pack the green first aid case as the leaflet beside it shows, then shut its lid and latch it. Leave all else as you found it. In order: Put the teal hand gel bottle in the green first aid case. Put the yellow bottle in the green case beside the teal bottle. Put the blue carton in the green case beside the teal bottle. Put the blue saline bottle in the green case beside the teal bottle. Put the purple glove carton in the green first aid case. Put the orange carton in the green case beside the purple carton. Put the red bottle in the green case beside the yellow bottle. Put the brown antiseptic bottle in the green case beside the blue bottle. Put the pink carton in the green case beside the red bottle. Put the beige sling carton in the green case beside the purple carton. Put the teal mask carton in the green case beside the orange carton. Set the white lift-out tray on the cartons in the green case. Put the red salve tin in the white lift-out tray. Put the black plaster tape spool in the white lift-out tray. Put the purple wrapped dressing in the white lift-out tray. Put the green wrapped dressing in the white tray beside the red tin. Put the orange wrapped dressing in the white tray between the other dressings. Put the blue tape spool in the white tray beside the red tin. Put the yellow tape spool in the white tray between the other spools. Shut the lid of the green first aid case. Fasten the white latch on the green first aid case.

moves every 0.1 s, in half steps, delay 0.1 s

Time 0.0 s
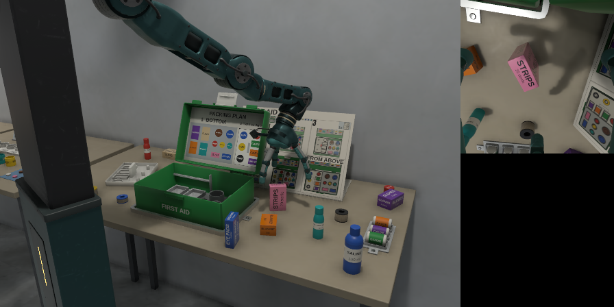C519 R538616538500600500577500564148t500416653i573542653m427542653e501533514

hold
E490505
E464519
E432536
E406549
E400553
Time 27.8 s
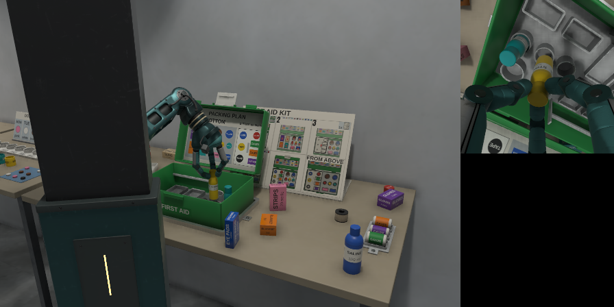C519 R484612532513599508413508549017t500485652i516509651m485508652e423570484

R503524499m516493491
R500530500m516493491
R500528500m516493491
R500522500m516493491
R498518499m516493491
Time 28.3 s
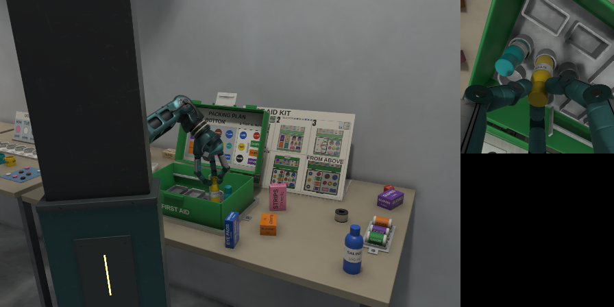C519 R485619532514599508413508549017t500485652i516509651m485508652e422570483

R500514500m516493491
R500512500m516493491
Rm516493491
Rm516493491
Rm516493491
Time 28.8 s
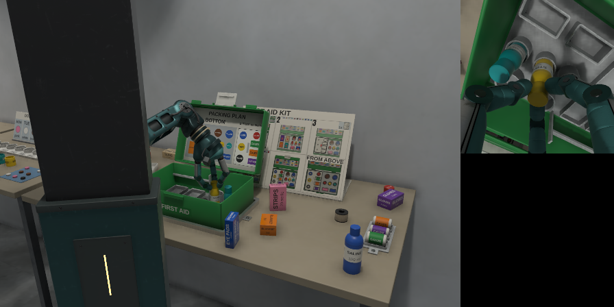C519 R485621532514599508413508548017t500485652i516509651m485508652e422570483

Rm516493491
Rt500508497i488493494m512494494
Rt500503499i496498498m504498498
Rt500499500i501500500m499500500
Ri501501500
Rt500498500i501501500m499501500
Rt500498500i502501500m498501500
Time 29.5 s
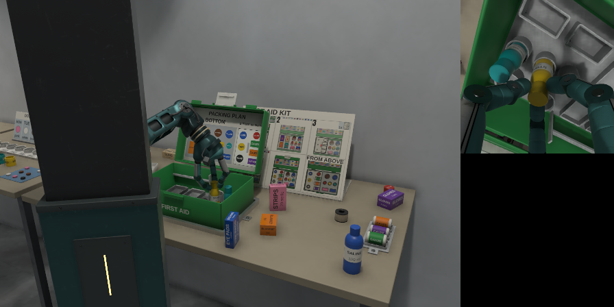C519 R485621532514599508413508548022t500483652i518511652m484509652e422570483

Rt500497500
hold
Rt500497500m499501500
Ri499500500
Rt500498500m499501500
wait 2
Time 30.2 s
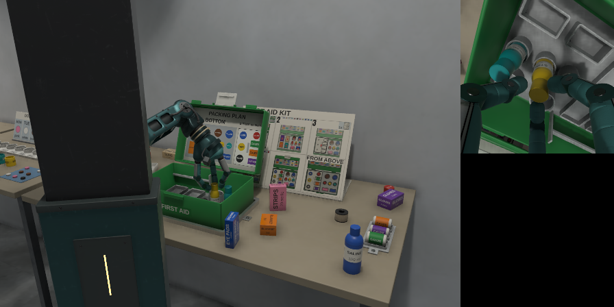C519 R485621532514599508413508548027t500478652i519511652m481511652e422570483

R500484500t500494500i505503500m495503500
R501466498t500492500i507504500m493504500
R503456488499502502500
R508456473496506505500
R521460446490514506500
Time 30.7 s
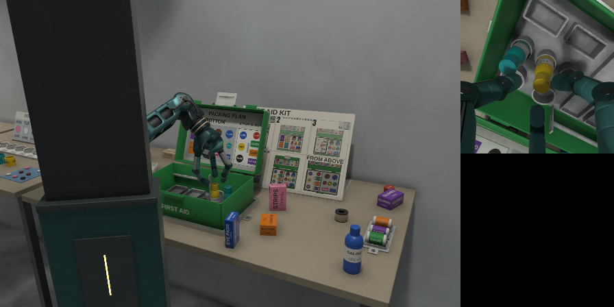C519 R485613529512599507414507550042t500470652i525515652m475515652e422570484

R531466420487520509500
R536474400485524513500
R539484390485526513500
R540494388485526513500
R538504392486526511500
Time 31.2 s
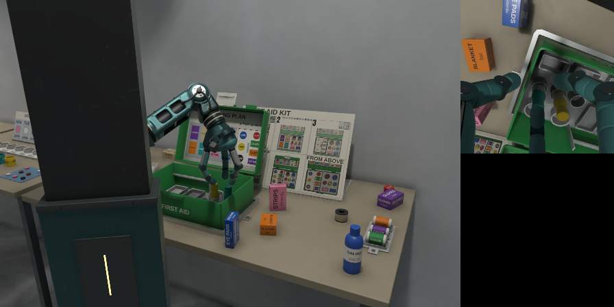C519 R494608504502600494425505566043t500470652i526515652m474515652e425571488

R532514409488522507500
R525524428488516506500
R515530459
R506532483
R499522497
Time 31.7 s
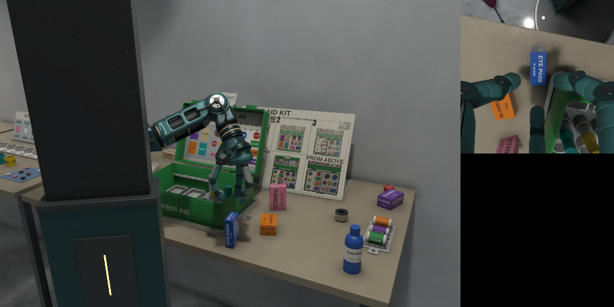C519 R500613488496599487433507574043t500470652i526515652m474515652e429571489

hold
hold
hold
R500518500500502500500
R498534499500504500500
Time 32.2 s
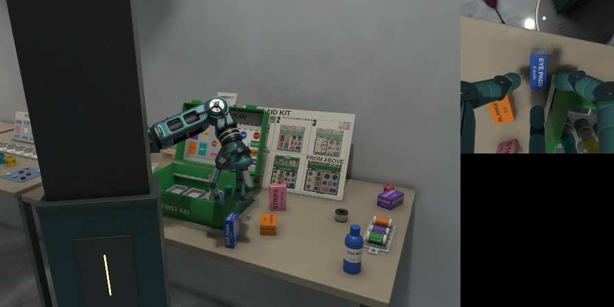C519 R499616488496599487433507574043t500470652i526515652m474515652e428571488

R496542498
R498538499
R500530500
R502522501
R502512501500500500500
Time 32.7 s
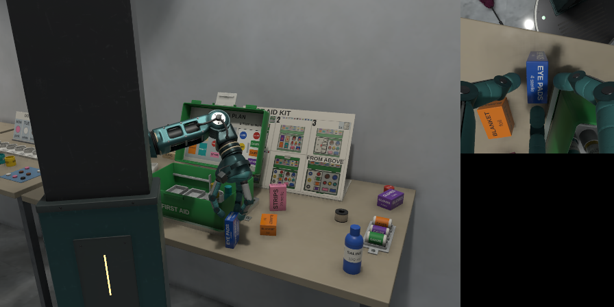C519 R499625488496599487434507575043t500470652i526515652m474515652e427571488

hold
hold
Rt500503500i499499500m502499500
Rt500505500i497498500m504498500
hold
Rt500505500i497498500m504498500
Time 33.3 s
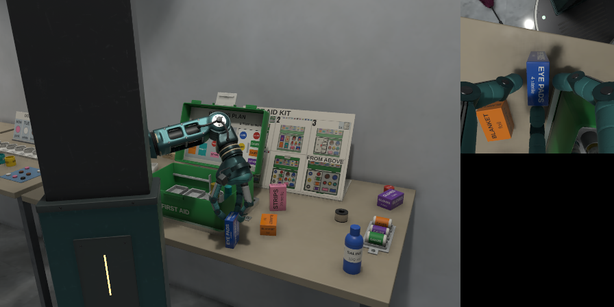C519 R499625488496599487434507575037t500474652i524514652m477513652e427571488

Rt500505500i497498500m504498500
Rt500505500i497498500m504498500
Rt500505500i497498500m504498500
Rt500505500i497498500m504498500
Rt500499500i501500500m502499500
